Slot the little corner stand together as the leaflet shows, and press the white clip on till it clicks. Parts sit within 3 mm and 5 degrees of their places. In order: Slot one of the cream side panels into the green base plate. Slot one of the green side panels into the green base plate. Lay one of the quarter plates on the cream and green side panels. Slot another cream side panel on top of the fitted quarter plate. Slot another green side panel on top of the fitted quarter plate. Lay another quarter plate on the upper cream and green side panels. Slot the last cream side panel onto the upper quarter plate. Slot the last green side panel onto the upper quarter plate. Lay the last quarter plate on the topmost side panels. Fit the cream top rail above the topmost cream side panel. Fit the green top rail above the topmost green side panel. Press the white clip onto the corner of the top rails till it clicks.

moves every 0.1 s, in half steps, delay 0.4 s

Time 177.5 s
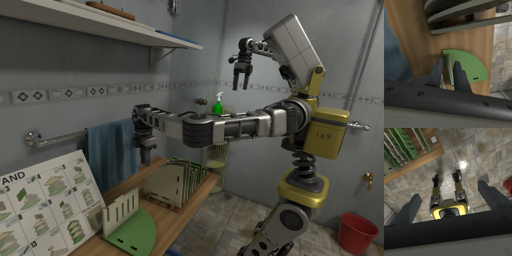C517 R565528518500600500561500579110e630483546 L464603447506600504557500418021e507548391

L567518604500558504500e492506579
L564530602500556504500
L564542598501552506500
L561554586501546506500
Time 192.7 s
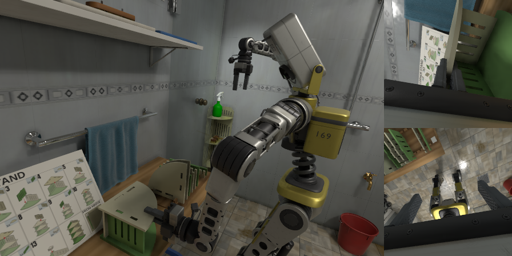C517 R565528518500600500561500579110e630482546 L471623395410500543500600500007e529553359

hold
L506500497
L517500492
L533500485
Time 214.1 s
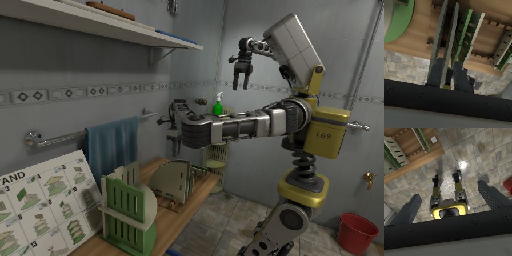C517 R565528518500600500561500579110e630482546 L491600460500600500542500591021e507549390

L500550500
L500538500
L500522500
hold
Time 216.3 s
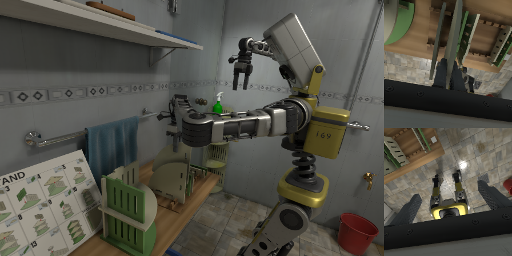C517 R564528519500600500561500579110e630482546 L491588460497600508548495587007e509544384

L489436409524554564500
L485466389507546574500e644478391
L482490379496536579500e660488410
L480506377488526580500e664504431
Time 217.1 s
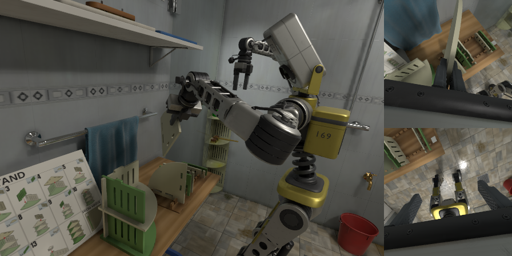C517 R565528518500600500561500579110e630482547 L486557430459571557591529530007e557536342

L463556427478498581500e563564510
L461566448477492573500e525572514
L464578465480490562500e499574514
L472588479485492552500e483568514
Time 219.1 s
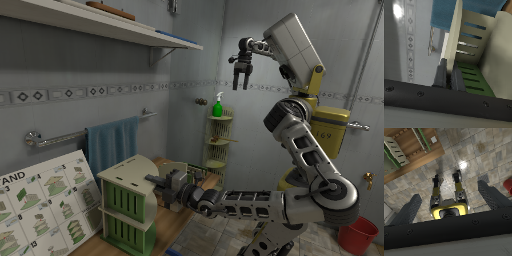C517 R564528518500600500561500579110e630482546 L471594395410499544499600500007e581566344

hold
hold
hold
L506498497
L517500492
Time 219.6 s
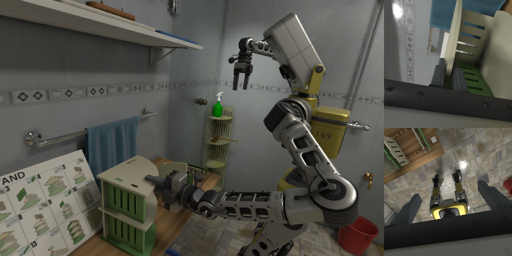C517 R565528518500600500561500579110e630482546 L471594395410499544499600500021e581566344

L534500482e521472492
L548500475e523448486
L564502480499502490500e520414480
L580506494495508472500e522384482
Re498500500 L580508514493514454500e517376490
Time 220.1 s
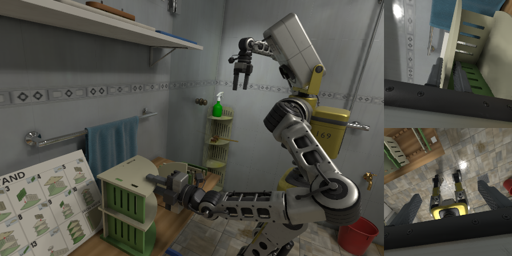C517 R564528518500600500561500579110e630482546 L474594394410499544499600500021e584563343

L553508549492520437500e483380496
L524510578490524423500e432394503
L507510588493516426500
L498504583494506438500
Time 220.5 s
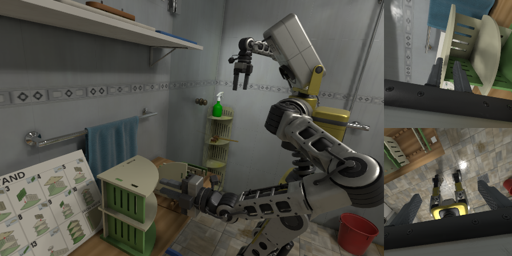C517 R564528518500600500561500579110e630482546 L489595391413513547513599497021e589541340

L490492585498496444500e418518504
L481488594500486442500
L470482603502476441500
L465478612502468441500
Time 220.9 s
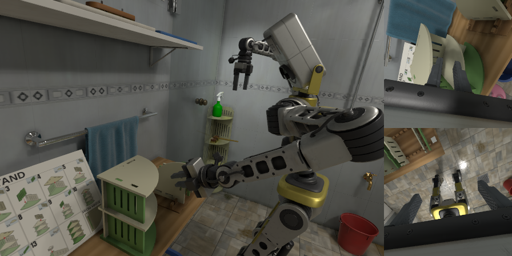C517 R564528519500600500561500579110e630482546 L493597407437555555559580488021e575528340

L466480618500458444500
L468488622498450444500
L476506623495440446500
L486526620491430447500
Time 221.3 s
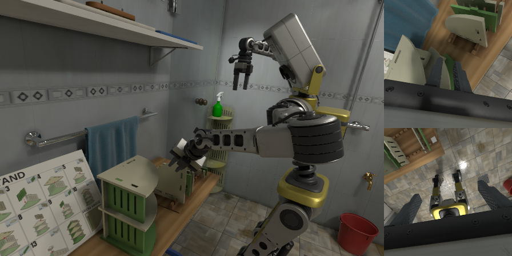C517 R565528518500600500561500579110e630482546 L489594428459577550588548497021e548535345

L501554610483422453500e396524651
L516576599476418460500
L524590584473422467500
L529594571473428469500
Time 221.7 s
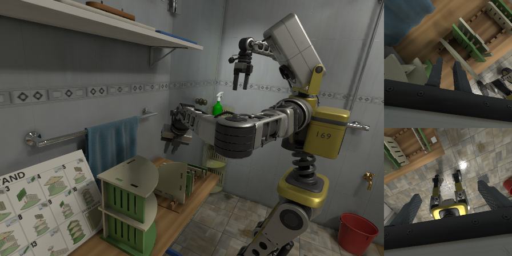C517 R564528518500600500561500579110e630482546 L483593453477591535594511533021e517543370

L523578552480446478500
L515556531489468487500
L507532511495484494500
L502512504
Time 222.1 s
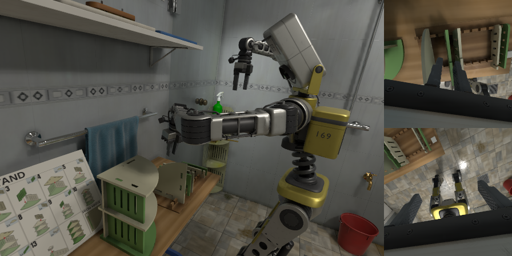C517 R565528518500600500561500579110e630482546 L486609473492599509561498579021e505550401

hold
hold
L500522500
L500544500
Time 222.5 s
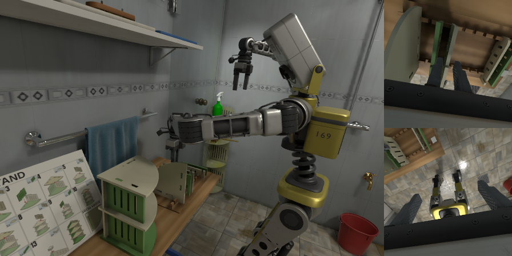C517 R565528518500600500561500579110e630482546 L489619479500600500542500591021e505554409

L500552500
L500542500
L502526500
hold
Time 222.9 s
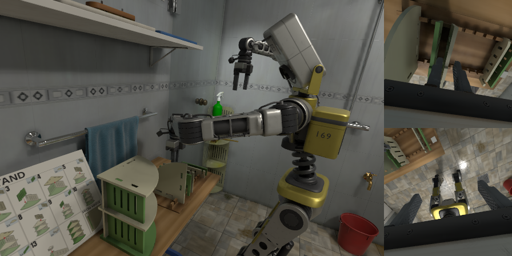C517 R565528518500600500561500579110e630482546 L489623479500600500542500591021e505556410

hold
hold
L498500500500500500479
hold
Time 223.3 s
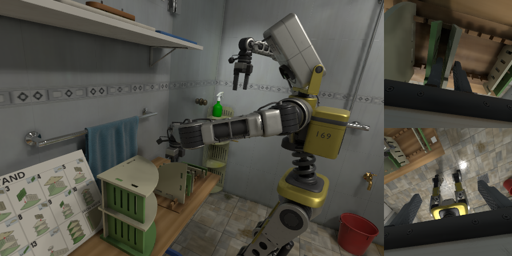C517 R565528518500600500561500579110e630482546 L489630479500600500542500591021e506559411

hold
hold
L502492500e498490498
L502480500e496484498
L500462502
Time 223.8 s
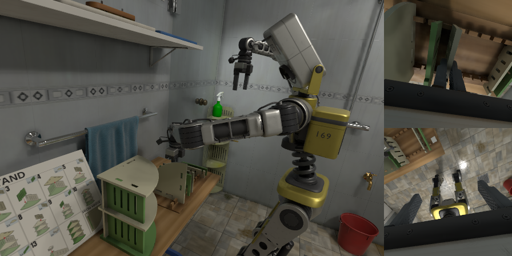C517 R565528518500600500561500579110e630482546 L489630479500600500542500591007e506559411

L500448502
L500424502
L500400500
L494380497498506500500
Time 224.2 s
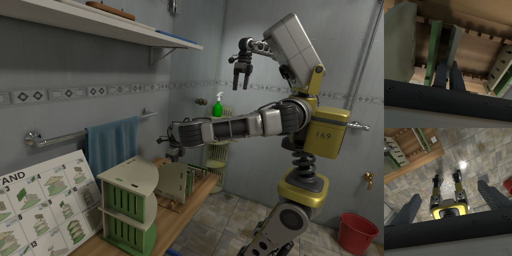C517 R564528518500600500561500579110e630482546 L489627479500600500542500591007e505556410

L485376493494514501500e494444503
L473380491488526501500e494440521
L459384488482540504500
L447390477480552504500
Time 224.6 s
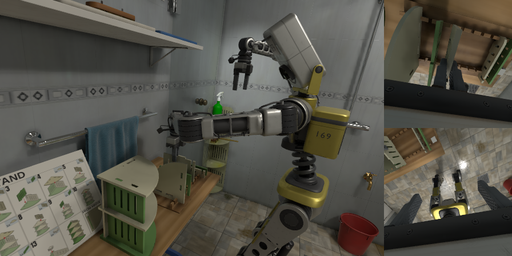C517 R564528518500600500561500579110e630482546 L489609479500600500543500590007e504548408

L440398460480560502500e503440514
L440412440484564498500e507438487
L442424423489566493500e509442467
L445438409493566489500e513460446
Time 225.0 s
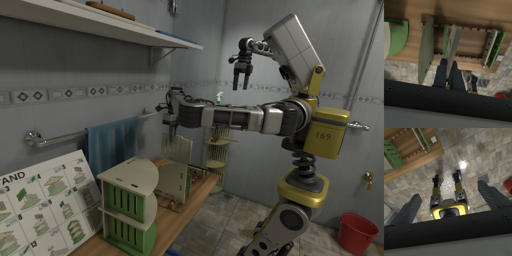C517 R564528518500600500561500579110e630483546 L482584477497600491562509578007e503536413

L450448398497566486500e510476443
L453460392501564486500e514480436
L453468390503562486500e514486440
L453478390505560487500e515496444
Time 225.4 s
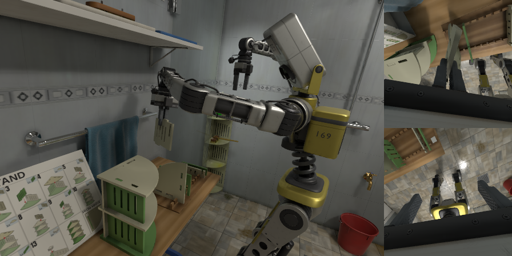C517 R565528518500600500561500579110e630482546 L469566463494598483591512540007e505525407

L451492392509558489500
L452514400513554493500
L457538412516546496500
L470550437514532497500
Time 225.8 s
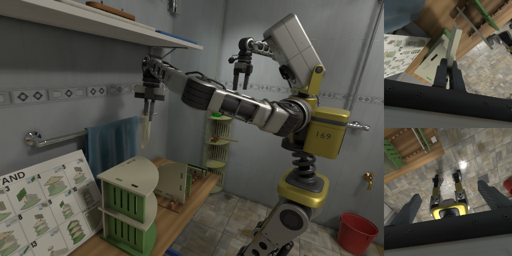C517 R565528518500600500561500579110e630482546 L459557440497599487600502495007e508522394

L485546467508516499500
L495530490
L500514498
hold
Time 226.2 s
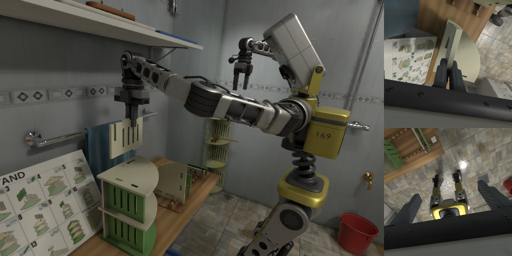C517 R565528518500600500561500579110e630482546 L450562419500600498592500461007e510527385

hold
hold
L500506502
L500514502500500502500
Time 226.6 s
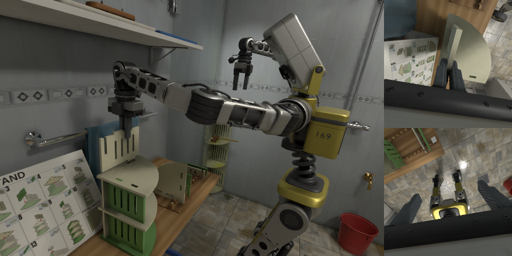C517 R565528518500600500561500579110e630482546 L448568417499600500590501457007e510529383

L500520502
L500518500
hold
L500504500
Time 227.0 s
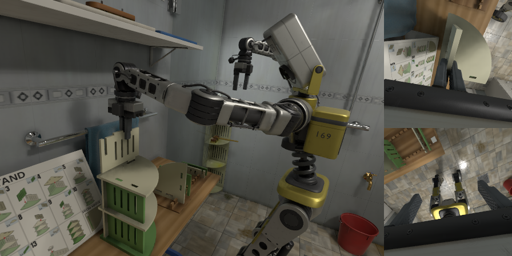C517 R565528518500600500561500579110e630482546 L448569417499600500590501457007e510530383

hold
hold
L500500498500500500514
hold
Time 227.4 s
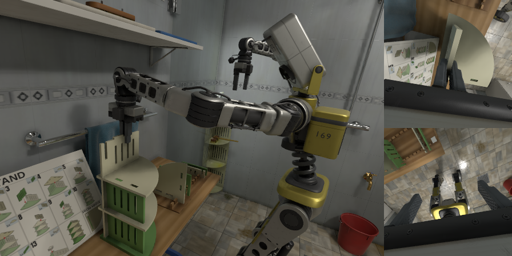C517 R565528518500600500561500579110e630482546 L448572417499600500590501457007e511531382

hold
hold
L502494500
L502466500
L503436508504504500500
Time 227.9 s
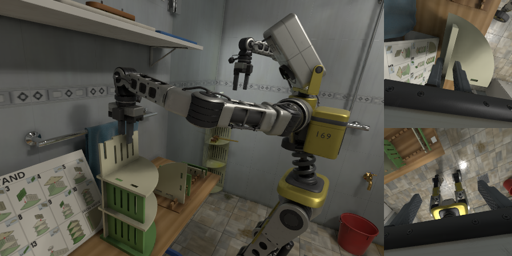C517 R565528518500600500561500579110e630482546 L448572417499600500590501457021e511531382

L512422541514522503500e501472510
L528432578524542504500e503476506
L544478600522562498500
L555528605515576490500
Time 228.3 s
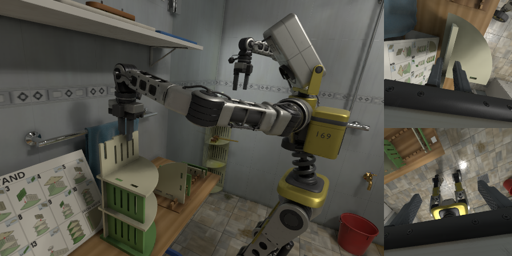C517 R564528518500600500561500579110e630482546 L449565417499600501590502456021e510529383

L558564599504580483500
L559578589498578480500
L558586581494576480500
L558590575494572482500e480524566
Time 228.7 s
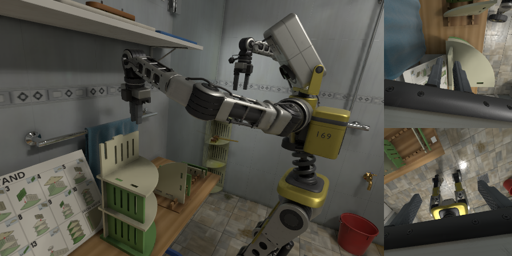C517 R565528518500600500561500579110e630482546 L457560436504599515564509424021e509527386

L555594569494568484500e488526561
L553598563497562488500e490532559
L548604558499554492500
L543608552500548496500
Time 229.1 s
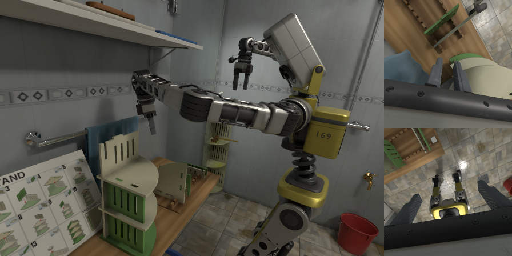C517 R565528518500600500561500579110e630482546 L470577454524597504514500401021e505532399

L538608542502540498500
L532602535502530500500
L520582520502518500500e503532526
L509556509500508500500
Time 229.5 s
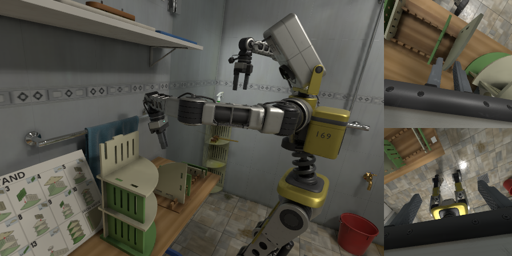C517 R565528518500600500561500579110e630482546 L480599467529595490472499404021e503541412

L500526502
L500508502
hold
hold
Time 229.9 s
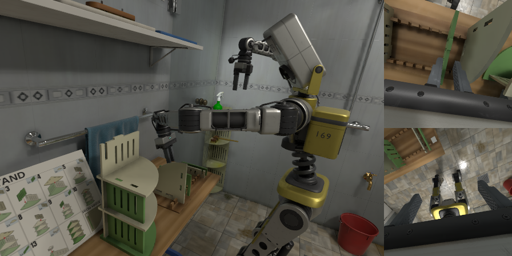C517 R565528518500600500561500579110e630482546 L485617472528595486458500409021e504548418

hold
hold
hold
hold
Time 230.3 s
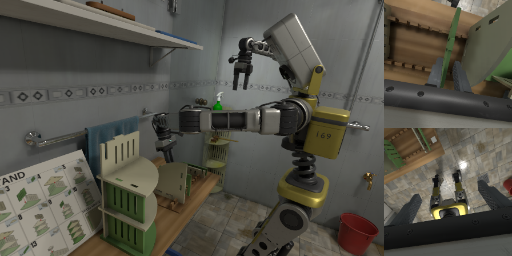C517 R565528518500600500561500579110e630482546 L485618472528595486458499409021e504549418

hold
hold
hold
hold
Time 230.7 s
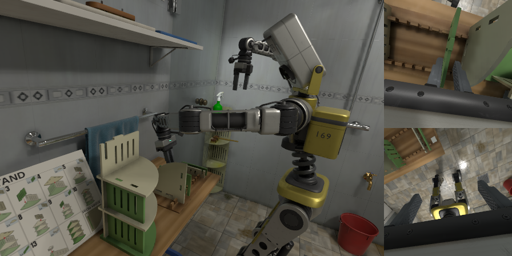C517 R565528518500600500561500579110e630482546 L485618472528595486458500409021e504549418

L500524498
L500548498
L500556500
L500548500
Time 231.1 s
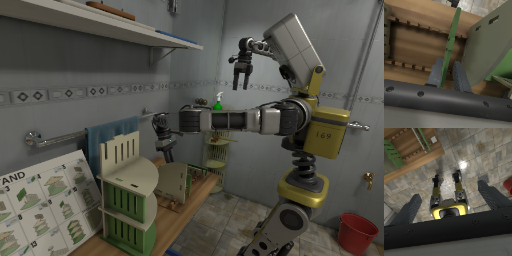C517 R565528518500600500561500579110e630482546 L485618472528595487458500409021e504549418

L500530500
L500510500
hold
hold
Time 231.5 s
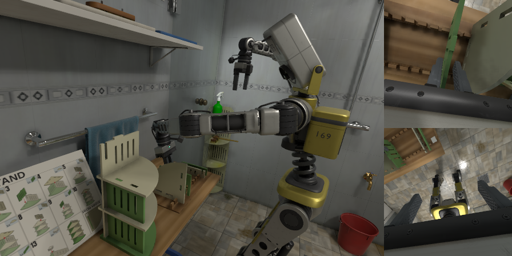C517 R564528518500600500561500579110e630482546 L485628472528595486458500409021e505554420

L500500500502500500479
hold
L500500500500500500500
hold
L500496500
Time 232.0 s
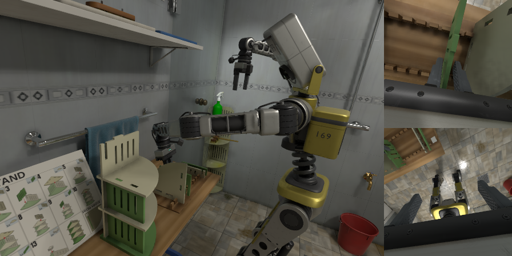C517 R565528518500600500561500579110e630482546 L485630472528595487458500409021e505555420

L500472500
L500442498500496500500e494468482
L497410494506474499500e490454459
L493386489510448499500e495450428
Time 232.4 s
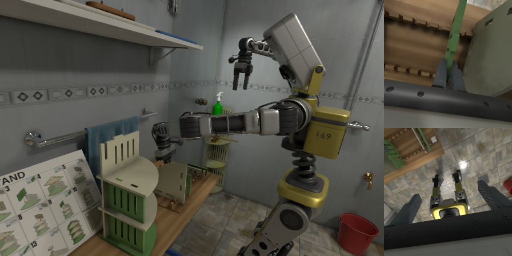C517 R565528518500600500561500579110e630482546 L485630472528595487458500409007e505554420

L490372485514428499500e501450409
L488370481516418498500e508452403
L486372477518414496500e518460402
L483372476520414496500e527466403
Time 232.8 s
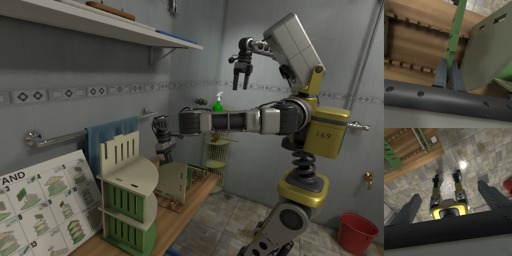C517 R565528519500600500561500579110e630482546 L484616471529595493470502405007e503546411

L479374468521414494500e531470410
L474376460525414489500
L469382453529416487500
L464386445531418485500
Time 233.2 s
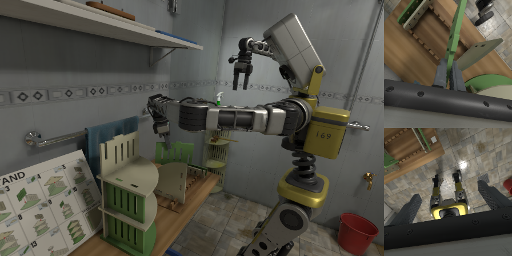C517 R565528518500600500561500579110e630482546 L482588467525594522529515405007e507537391

L461392434530420483500
L458400422528422481500
L458418406522420480500
L461436389514416479500
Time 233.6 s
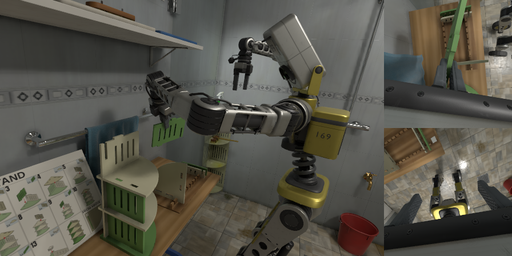C517 R564528518500600500561500579110e630483546 L476562458508586551579526445007e515534373

L466456377502414476500
L471472368491414473500
L474490362483416470500
L480502359479418466500
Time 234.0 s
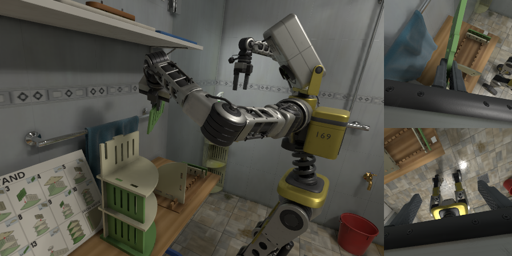C517 R564528518500600500561500579110e630483546 L467542439484575564598518504007e525536361

L486510365477424466500
L490514376479432468500
L493518410484450478500
L497520448489470487500
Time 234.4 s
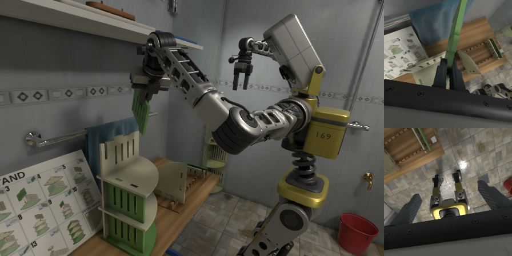C517 R565528518500600500561500579110e630483546 L461537411466584542579502561007e528536358

L498516478493488493500
hold
hold
hold
